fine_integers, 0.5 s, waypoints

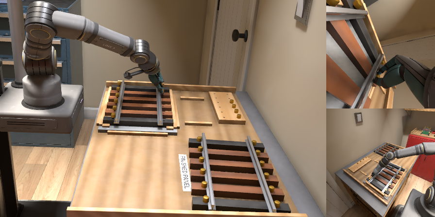R 487 20 64, 45 -2 -89, 11 99 3, 3, tips 13 28 104, 13 51 106, 5 38 53. Base. Camera 421 -1274 578, 5 91 -41, 100 -3 6
48668,2042,6443,1531,26729,96,325,1307,2834,10423,1296,5056,10581,547,3781,5289,0,0,0

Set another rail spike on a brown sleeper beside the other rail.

48654,2056,6281,1467,26733,-97,1333,1327,1877,10422,1290,5997,10481,547,3680,5588,0,72,-6
